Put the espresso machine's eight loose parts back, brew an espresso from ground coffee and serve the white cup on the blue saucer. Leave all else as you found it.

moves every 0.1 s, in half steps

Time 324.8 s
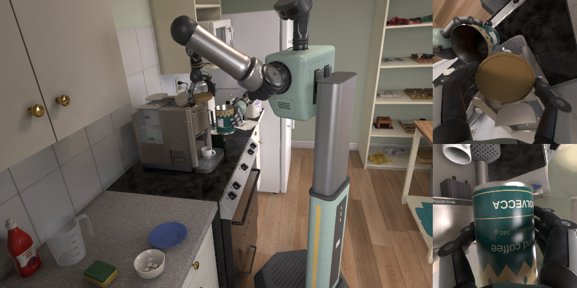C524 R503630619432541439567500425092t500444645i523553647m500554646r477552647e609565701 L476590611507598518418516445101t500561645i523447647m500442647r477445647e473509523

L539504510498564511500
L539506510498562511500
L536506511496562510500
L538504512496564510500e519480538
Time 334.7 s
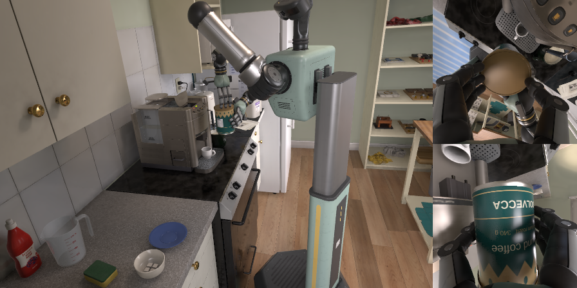C524 R503630619432541439567500426092t500445645i523554647m500555646r477553647e608565701 L501603620502600500477500597072t500546645i523457647m500456647r477456647e487499550

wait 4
L503504497
L503508497
L501510499
L501510499
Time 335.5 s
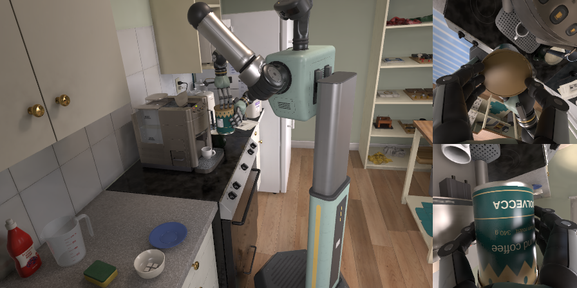C524 R503630619432541439567500426092t500445645i523554647m500555646r477553647e608565701 L502605620501600500477500597072t500546645i523457647m500456647r477456647e487499551

L501512496
L501514496
L501514496
L501514496m500501500
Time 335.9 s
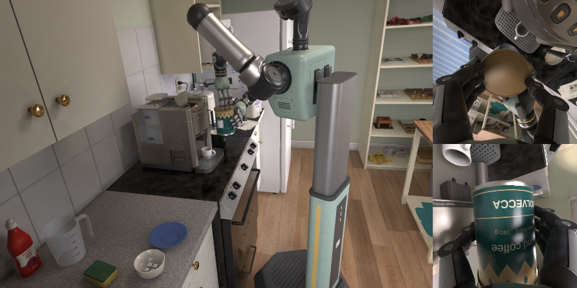C524 R503631619432541439567500426092t500445645i523554647m500555646r477553647e608566701 L501606620502600500477500597072t500545645i523456647m500455647r477456646e486500552

L501514496
Le499502507
hold
Lt500501500
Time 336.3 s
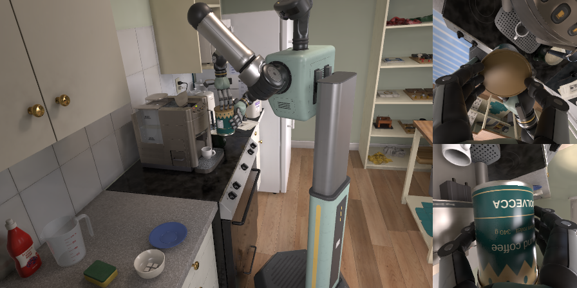C524 R503631619432541439567500426092t500445645i523553647m500555646r477553647e608566701 L501606620502600500477500597072t500545645i523456646m500455646r477456646e487500552

Lm500502500
hold
L501516496t500502501
hold
Li500500501m500503501
Lr500501501
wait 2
Lm500503500
L502516494t500503500
Lm500504500r500501500
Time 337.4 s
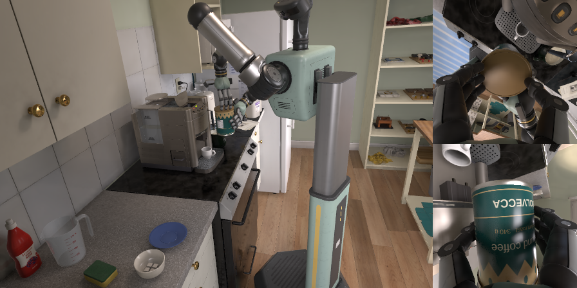C524 R503631619432541439567500426092t500445645i523553647m500555646r477553647e608566701 L502606620501600500477500597072t500545645i523456647m500455647r477456647e487500552

hold
L501516496
hold
L501514496
L501498496
L503482497t500503501
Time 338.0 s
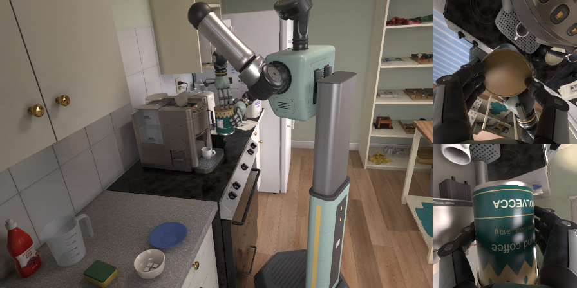C524 R502630619432540439567500426092t500445645i523553647m500555646r477553647e608566701 L501605620501600500477501597071t500546645i523456647m500457647r477456647e487499552

L504472498500498500500
L503468500m500499500
L501476499t500499500m500498500r500499500
Lt500498500
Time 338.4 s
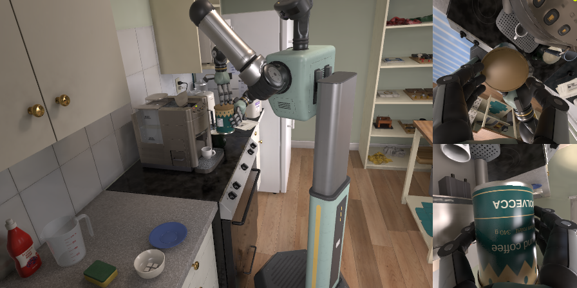C524 R503629619432540439567500426092t500445645i523553647m500555646r477553647e608565701 L502600620501600500477501597073t500548646i523456647m500457647r477456647e489497550

Lm500498500
hold
L503498497
hold
Lt500504500i500496500m500495500r500495500
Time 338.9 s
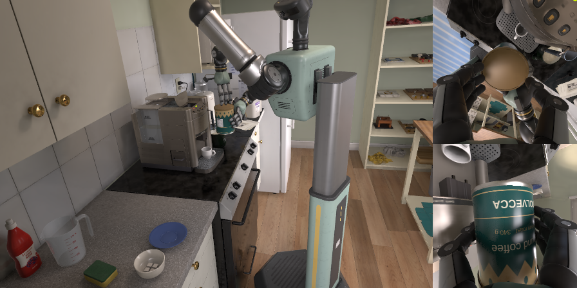C524 R502630619432541439567500426092t500445645i523553647m500555646r477553647e608565701 L502600620501600500477501597073t500547646i523456647m500456647r477456647e489497550

Lt500507500i500492500m500492500r500492500
L500498497t500510500i500489500m500489500r500489500
Lt500512500i500488500m500489500r500489500
Lt500513499i500489499m500488499r500489499
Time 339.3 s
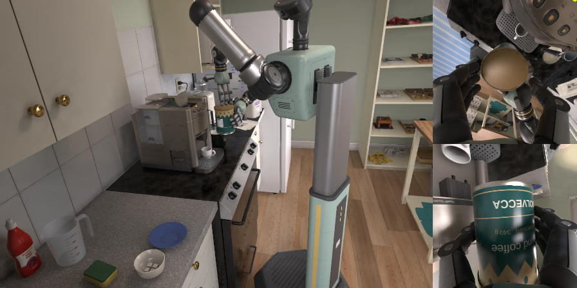C524 R503630619432541439567500426092t500445645i523553647m500555646r477553647e608565701 L502600620501600500477501597093t500556646i523445647m500445647r477445647e489497550

Lt500512499i500489499m500489499r500489499
Lt500510500i500489500m500489500r500488500
Lt500509500i500489500m500489500r500492501
Lt500506501r500493500
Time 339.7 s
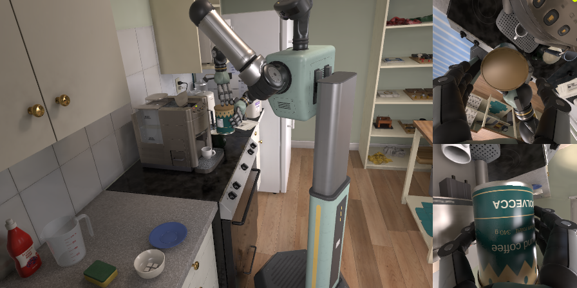C524 R503630619432541439567500426092t500445645i523553647m500555646r477553647e608565701 L502600620501600500477501597120t500568645i523430647m500430646r477431647e489497550

Lt500506500
Li500499500
Lt500503499
hold
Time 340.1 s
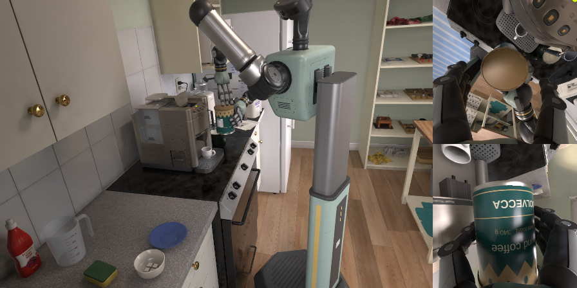C524 R503630619432541439567500426092t500445645i523553647m500555646r477553647e608565701 L502600620501600500477501597126t500574645i523427647m500427646r477427646e489497550

hold
L501512496500500503500
L501526496502500504500
L503530497
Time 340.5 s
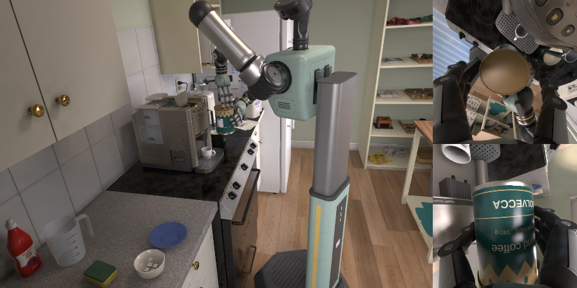C524 R503630619432541439567500426092t500445645i523553647m500555646r477553647e608565701 L502603620500600500477500597126t500574645i523427647m500427646r477427646e488498551

L503526497
L501524496e495508512
L501520496
L503512497
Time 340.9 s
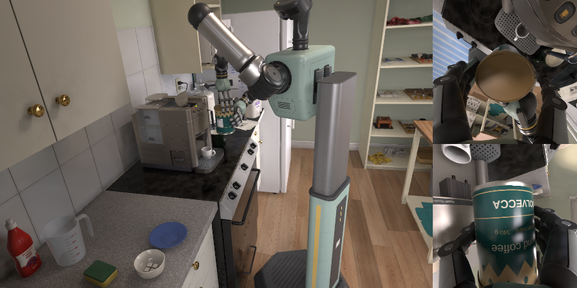C524 R502630619432541439567500426092t500445645i523553647m500555646r477553647e608565701 L502608620500600500477500597126t500575645i523427647m500427646r477427646e487500553

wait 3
Lt500496500i500503500m500504500r500504500
Lt500493500i500507500m500508500r500507500
Lt500490500i500509500m500510500r500510500
Lt500490500i500510500m500510500r500510500
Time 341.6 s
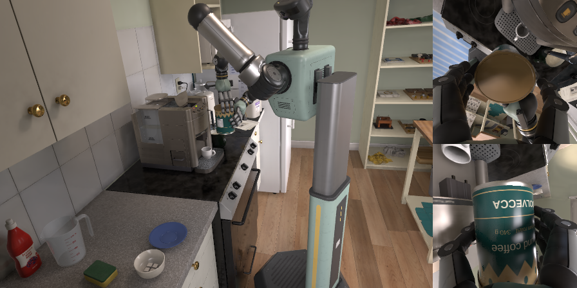C524 R503630619432541439567500426092t500445645i523553647m500555646r477553647e608565701 L502609620500600500477500597115t500568645i523434647m500435647r477435647e487500554

Lt500491500i500510500m500510500r500510500
Lt500493500i500511500m500510500r500511500
Lt500498501i500501500m500503500r500502500
Lt500486503i500505501m500510502r500506501
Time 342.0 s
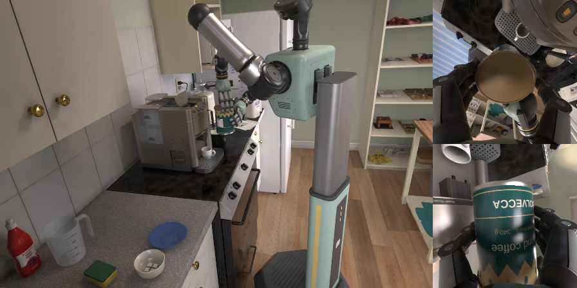C524 R503630619432541439567500426092t500445645i523553647m500555646r477553647e608565701 L502609620500600500477500597105t500563645i523444647m500441646r477445647e487500554

Lt500470503i500512502m500516502r500512502
Lt500466501i500515501m500520502r500515501
Lt500465499i500518500m500525500r500520500
Lt500463497
L501498496500500500500m500525500
